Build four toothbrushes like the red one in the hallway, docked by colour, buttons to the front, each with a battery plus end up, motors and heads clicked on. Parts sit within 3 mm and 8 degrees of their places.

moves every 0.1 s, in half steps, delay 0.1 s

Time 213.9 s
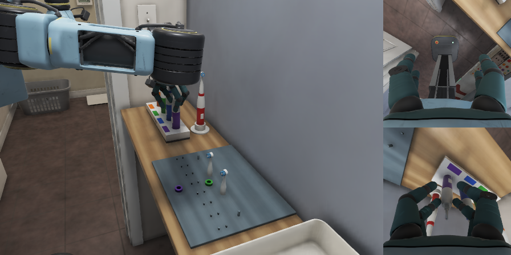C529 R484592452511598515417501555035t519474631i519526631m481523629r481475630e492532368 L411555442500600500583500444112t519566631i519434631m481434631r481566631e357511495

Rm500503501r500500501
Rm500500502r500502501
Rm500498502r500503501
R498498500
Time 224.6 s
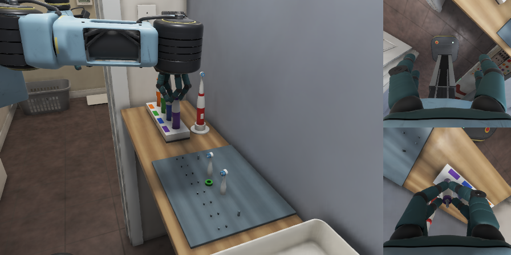C529 R485586452498600497412500547000t519496631i519509631m481517631r481483631e492529377 L411555442500600500583500444112t519566631i519434631m481434631r481566631e357511495

hold
hold
hold
Rm500501500r500499500
hold
hold
hold
Rm500501500r500499500
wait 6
Rm500501500r500499500
R496498500
hold
hold
R496470500t500485500i500510500
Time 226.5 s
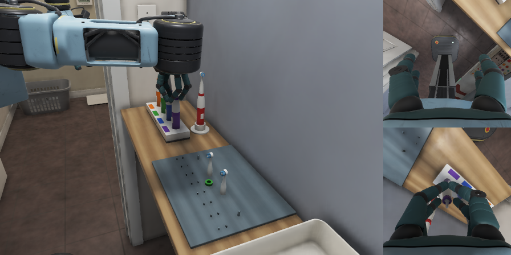C529 R484586452498600497412500547000t519496631i519509631m481519631r481480631e492529377 L411555442500600500583500444112t519566631i519434631m481434631r481566631e357511495

R498444496500498500500
R502438474498486502500
R508452448496472502500
R519480417494460504500
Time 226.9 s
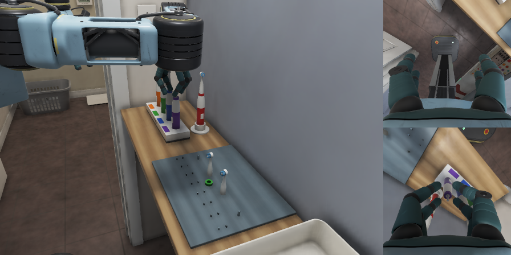C529 R485578449498600497409500542021t519481631i519519631m481520631r481480631e492527374 L411555442500600500583500444112t519566631i519434631m481434631r481566631e357511495

R533504394492456503500
R544522379494458505500
R553534372494464504500
R559540368498470502500
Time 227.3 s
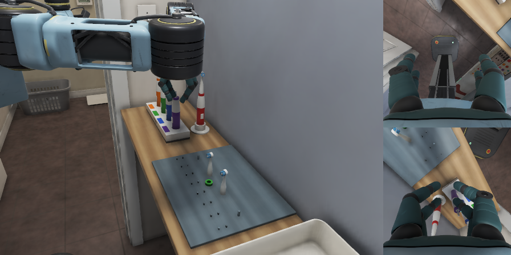C529 R492580432497600493402498520022t519481631i519519631m481520631r481480631e491527359 L412555442500600500583500444112t519566631i519434631m481434631r481566631e357511495

R563540369500478500500
R563542369504486498500
R565542371506492498500
R564544377508498497500
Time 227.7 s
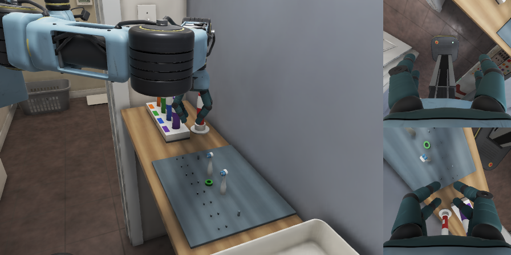C529 R503587411498600495401498510022t519481631i519519631m481520631r481480631e485527340 L411555442500600500583500444112t519566631i519434631m481434631r481566631e357511495

R559546386508500495500
R545548411506500495500
R529548438
R513538465502498496500
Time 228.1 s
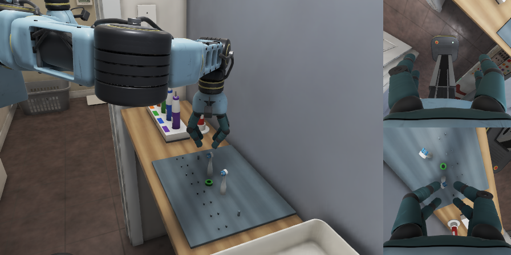C529 R511595396499600499400499510022t519481631i519519631m481520631r481480631e479525329 L411555442500600500583500444112t519566631i519434631m481434631r481566631e357511495

hold
hold
hold
hold
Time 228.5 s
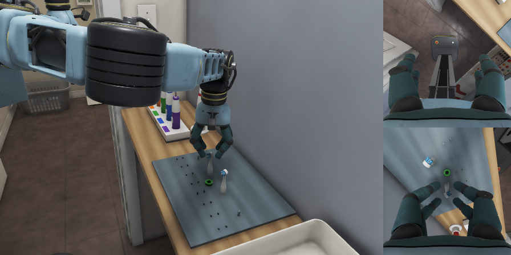C529 R512598394500600500400500509022t519481631i519519631m481520631r481480631e478525328 L411555442500600500583500444112t519566631i519434631m481434631r481566631e357511495

R498512498
R500528498502502502500
R500544498
R498552500
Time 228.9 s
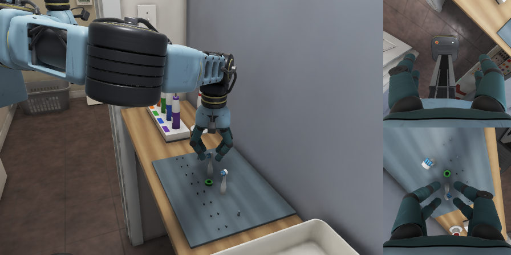C529 R513601394500600500400500510022t519481631i519519631m481520631r481480631e478525329 L411555442500600500583500444112t519566631i519434631m481434631r481566631e357511495

R496556500500500500500
R496552500
R498544500
R498532500
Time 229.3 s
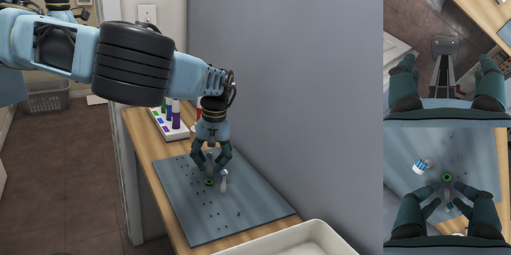C529 R512610394499600500400499510022t519481631i519519631m481520631r481480631e480526331 L411555442500600500583500444112t519566631i519434631m481434631r481566631e357511495

hold
hold
R496502500
hold
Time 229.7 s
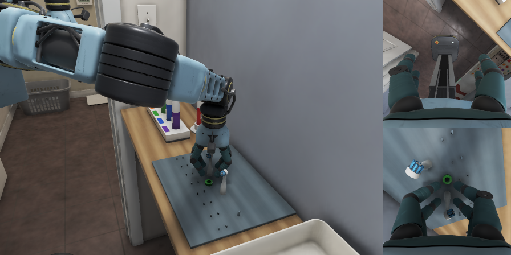C529 R513613394499600500400499510022t519481631i519519631m481520631r481480631e481526332 L411555442500600500583500444112t519566631i519434631m481434631r481566631e357511495

hold
hold
Rm500492500r500507500
Rm500480493r500520493
Rm500480492r500520492
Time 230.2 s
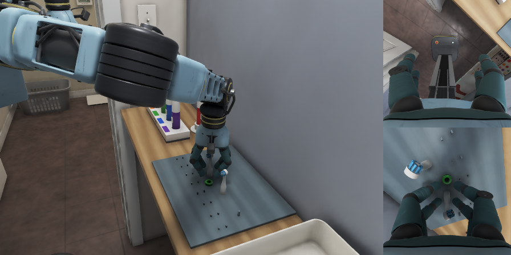C529 R512613394499600500400499510022t519481631i519519631m481513631r481487631e481526332 L411555442500600500583500444112t519566631i519434631m481434631r481566631e357511495

Rm500481491r500519491
Rm500481491r500519491
hold
hold
Rm500482490r500519490
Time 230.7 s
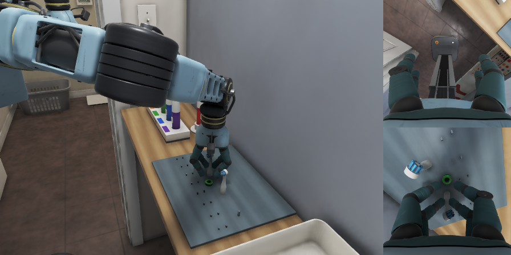C529 R512613394499600500400499510022t519481631i519519631m481510630r481489630e481526332 L411555442500600500583500444112t519566631i519434631m481434631r481566631e357511495

hold
hold
R496470502
R493444511500502500500
R481422541498504502500
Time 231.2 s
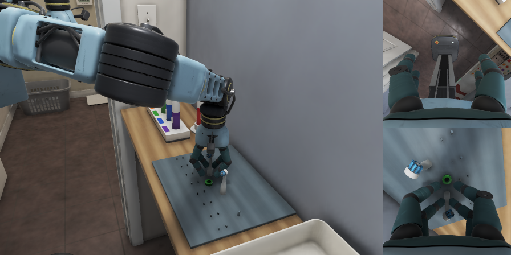C529 R512611394499600500400499510022t519481631i519519631m481510629r481489630e480526331 L412555442500600500583500444112t519566631i519434631m481434631r481566631e357511495

R464414571494506505500
R454414599494506505500
R447416614494506505500
R444420620494508505500e545506588
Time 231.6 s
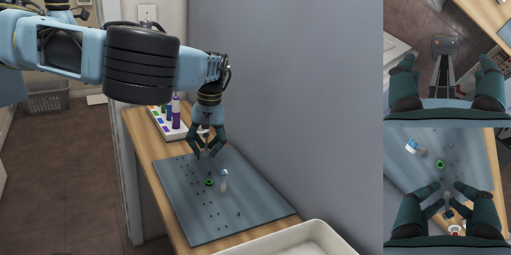C529 R507598405497600498401498513022t519481631i519519631m481510629r481489630e484527338 L411555442500600500583500444112t519566631i519434631m481434631r481566631e357511495

R444420620496508504500e542500596
R444420620498508502500e538492601
R442420618500508500500
R442420618502508498500
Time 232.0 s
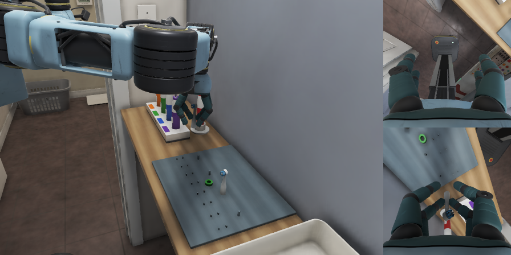C529 R499586424495600495402496517022t519481631i519519631m481510629r481489630e490527353 L411555442500600500583500444112t519566631i519434631m481434631r481566631e357511495

R442422618504510496500
R443428610506510495500
R448436598507510493500
R458460577507510493500
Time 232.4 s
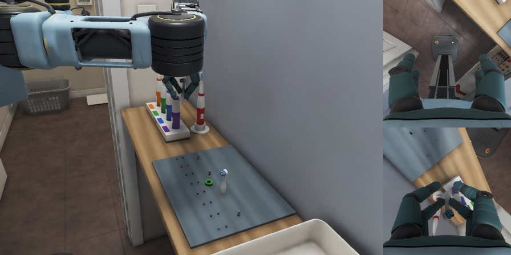C529 R490574442497600497403498522022t519481631i519519631m481510629r481489630e492525369 L411555442500600500583500444112t519566631i519434631m481434631r481566631e357511495

R467484556506508495500
R479500532
hold
hold
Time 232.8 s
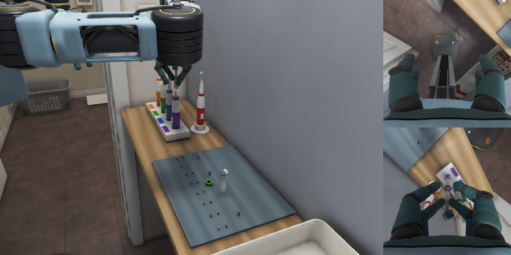C529 R485571451500600500404500526022t519481631i519519631m481510629r481489630e492524375 L411555442500600500583500444112t519566631i519434631m481434631r481566631e357511495

hold
hold
R496504498500504498500
R496508498500506498500
R498514498
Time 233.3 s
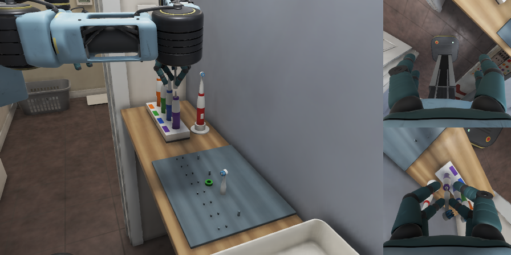C529 R485571452500600501404500527022t519481631i519519631m481510629r481489630e492525375 L411555442500600500583500444112t519566631i519434631m481434631r481566631e357511495

R498518498
R498522498
R496526500
R496530500e502502502
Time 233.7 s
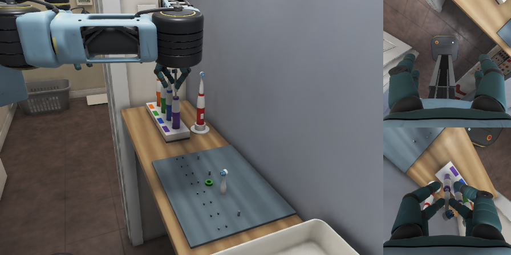C529 R485574451501600501404500529022t519481631i519519631m481510629r481489630e492526375 L411555442500600500583500444112t519566631i519434631m481434631r481566631e357511495

R496534500
R498536498
R498532498
R498534498498500500500
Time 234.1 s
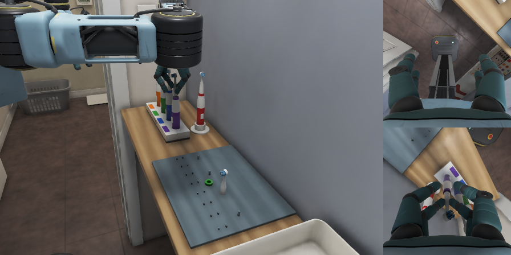C529 R485578452501600502404500529022t519481631i519519631m481510629r481490629e492526374 L411555442500600500583500444112t519566631i519434631m481434631r481566631e357511495

R500532500
R500526500
R498524498
R500516498
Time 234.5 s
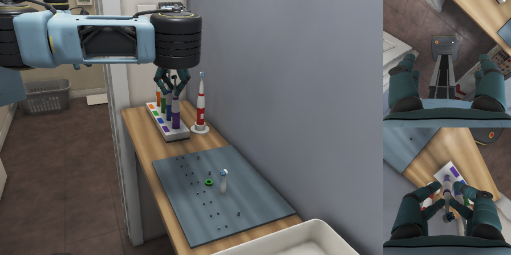C529 R485580452502600502404501529022t519481631i519519631m481510628r481490628e492526375 L411555442500600500583500444112t519566631i519434631m481434631r481566631e357511495

R500506498
R500496498
R498486498
R498480498
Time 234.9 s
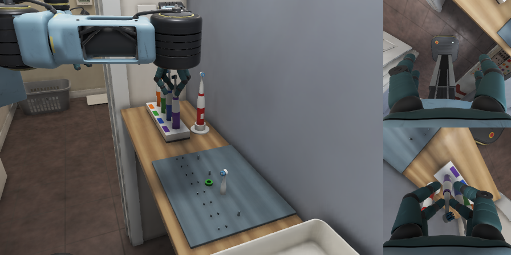C529 R485579452501600502404501529022t519481631i519519631m481510628r481489628e492526375 L411555442500600500583500444112t519566631i519434631m481434631r481566631e357511495

R496478498
R494480498
hold
hold
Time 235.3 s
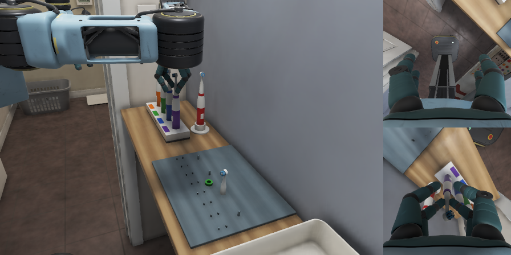C529 R485576451501600501404501529022t519481631i519519631m481510629r481490629e492526375 L411555442500600500583500444112t519566631i519434631m481434631r481566631e357511495

hold
R498498500
hold
hold
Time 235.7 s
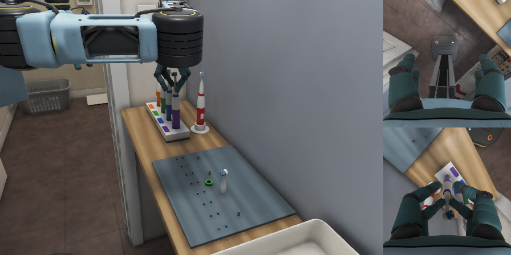C529 R485576451501600500404501529022t519481631i519519631m481510629r481490629e492525375 L412555442500600500583500444112t519566631i519434631m481434631r481566631e357511495

R496504500
R496512500
R498514500
R498512500
hold
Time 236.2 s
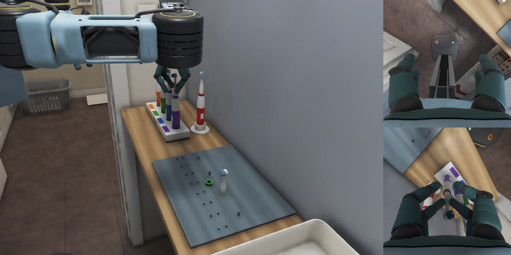C529 R485578452501600500404501529022t519481631i519519631m481510629r481490629e492526375 L411555442500600500583500444112t519566631i519434631m481434631r481566631e357511495

hold
hold
hold
Rm500510499r500490499
Rm500508498r500492498
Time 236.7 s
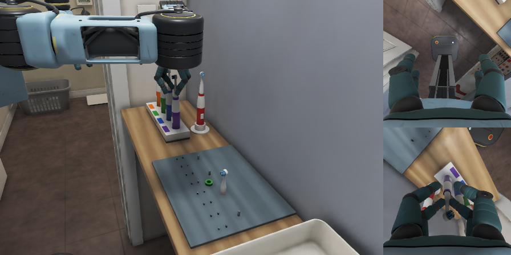C529 R485579452501600500404501529022t519481631i519519631m481511629r481489629e492526375 L411555442500600500583500444112t519566631i519434631m481434631r481566631e357511495

Rm500508498r500492498
Rm500509500r500491500
Rm500504503r500496503
Rm500501503r500499503
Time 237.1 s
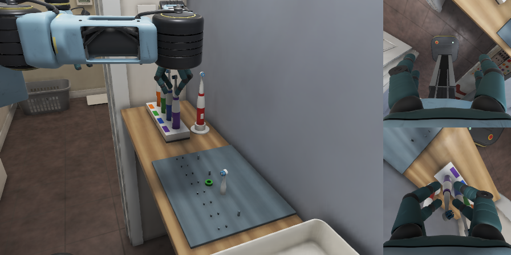C529 R485579452501600500404501529022t519481631i519519631m481520627r481480627e492526375 L411555442500600500583500444112t519566631i519434631m481434631r481566631e357511495

Rm500499503r500501503
Rm500498502r500502502
hold
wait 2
R491474487t500497500i500503500m500502500r500498500
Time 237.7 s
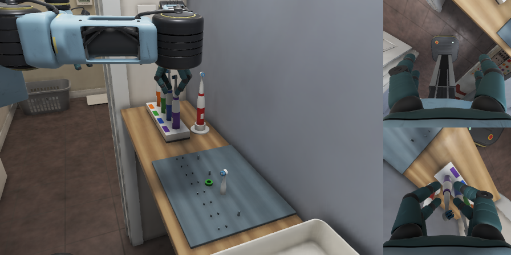C529 R485579452501600500404501529022t519481631i519519631m481520631r481480631e492526375 L411555442500600500583500444112t519566631i519434631m481434631r481566631e357511495

R486446479500502500500
R486412477500508500500
R490396477500520500500
R497418466500540502500
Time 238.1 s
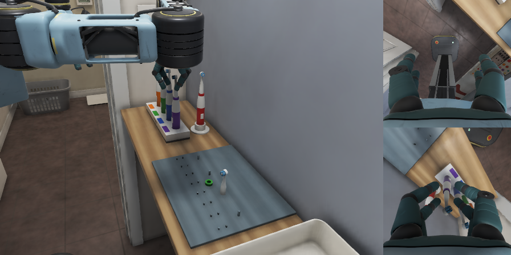C529 R484570449501600501405501531028t519478631i519522631m481521631r481478631e492523373 L411555442500600500583500444112t519566631i519434631m481434631r481566631e357511495

R502454448500560504500
R512498427500574506500e496496425
R519528411500580506500
R526550402500582506500
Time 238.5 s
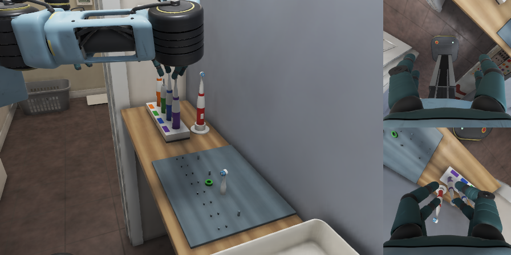C529 R485563441499600501419499559028t519478631i519522631m481522631r481478631e492522363 L411555442500600500583500444112t519566631i519434631m481434631r481566631e357511495

R530564398498584506500
R536572399498584506500
R538578399496584506500
R542580401496584504500
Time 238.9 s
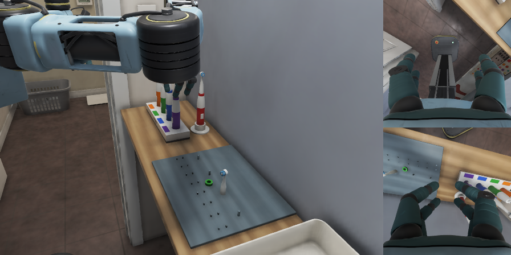C529 R491574425496600502454497589028t519478631i519522631m481522631r481478631e488525346 L411555442500600500583500444112t519566631i519434631m481434631r481566631e357511495

R544582403496584502500
R546584405496584502500
R546584407496584500500
R543584411496584500500
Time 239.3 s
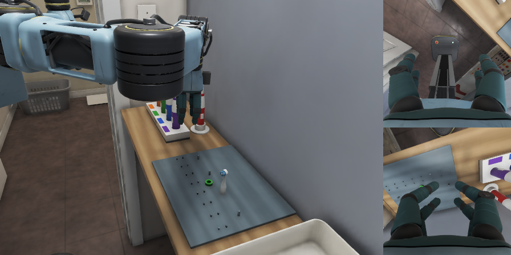C529 R499587410495600502499498600028t519478631i519522631m481522631r481478631e482526334 L411555442500600500583500444112t519566631i519434631m481434631r481566631e357511495

R541586417496582498500
R536588425496582498500
R531588434498578498500
R520582451498566498500
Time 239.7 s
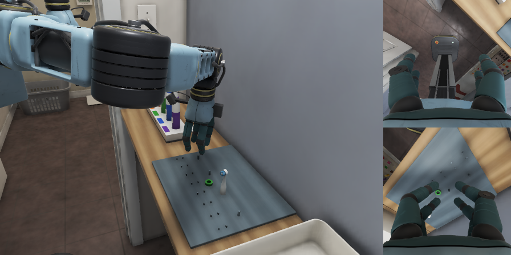C529 R506601398496600502543500590028t519478631i519522631m481522631r481478631e478525328 L411555442500600500583500444112t519566631i519434631m481434631r481566631e357511495

R511570469498550498500
R503548484
R500524494500514498500
hold
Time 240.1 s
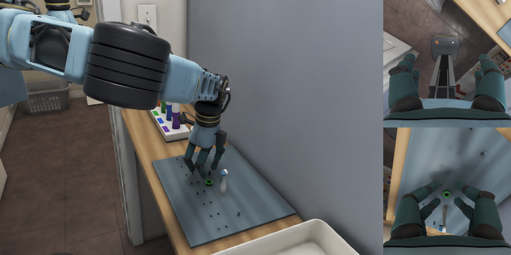C529 R508612393497600502565501576028t519478631i519522631m481522631r481478631e478526329 L411555442500600500583500444112t519566631i519434631m481434631r481566631e357511495

hold
hold
hold
R498512500
R498524498
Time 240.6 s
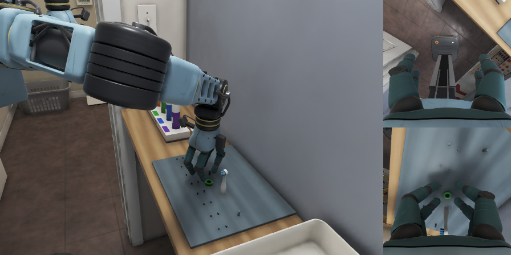C529 R508613392497600502566500575028t519478631i519522631m481522631r481478631e478526329 L411555442500600500583500444112t519566631i519434631m481434631r481566631e357511495

R498532498
R498530498
R496520500
R496510500
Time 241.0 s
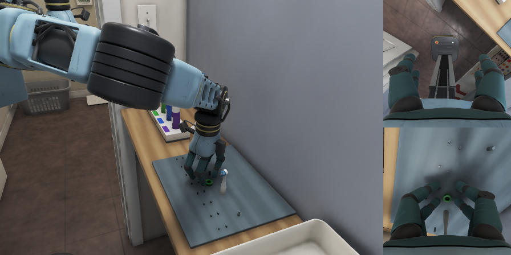C529 R508618392497600502566500575028t519478631i519522631m481522631r481478631e480527330 L411555442500600500583500444112t519566631i519434631m481434631r481566631e357511495

hold
hold
Rt500506500i500494500m500495500r500505500
R498500500
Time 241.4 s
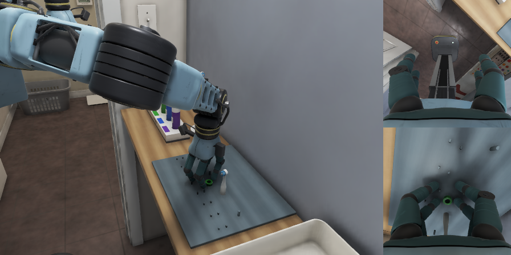C529 R508618392497600502566500575026t519479631i519521631m481521631r481479631e480527330 L411555442500600500583500444112t519566631i519434631m481434631r481566631e357511495

Rt500506500i500494500m500495500r500505500
Rt500506500i500494500m500495500r500505500
Rt500506500i500494500m500495500r500505500
Rt500506500i500494500m500499500r500501500
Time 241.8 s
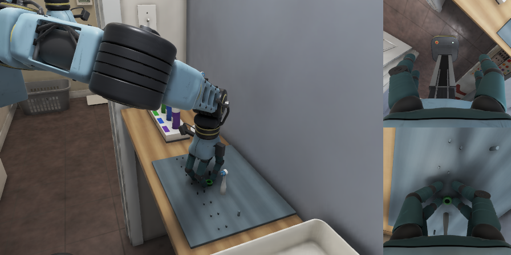C529 R508618392497600502566500575010t519487631i519514631m481517631r481483632e480527331 L411555442500600500583500444112t519566631i519434631m481434631r481566631e357511495

Rt500506500i500494500
Rt500506500i500494500
Rt500505500i500494500
Rt500501499i500498499m500497499r500503499
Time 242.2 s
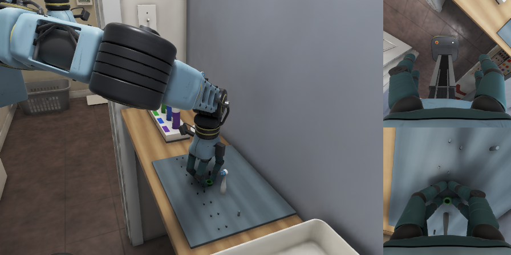C529 R508618392497600502566500575000t519494632i519508632m481517631r481483631e480527331 L411555442500600500583500444112t519566631i519434631m481434631r481566631e357511495

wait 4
R498498500
R498494500
R498488500
R498480502
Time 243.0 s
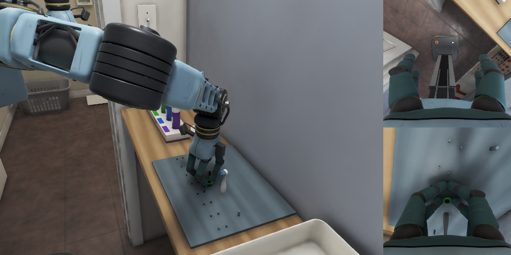C529 R508618392497600502566500575000t519493631i519508631m481517631r481483631e480527330 L412555442500600500583500444112t519566631i519434631m481434631r481566631e357511495

R501462512500502500500
R504444528500504500500
R508424553500510502500
R510410575500514502500
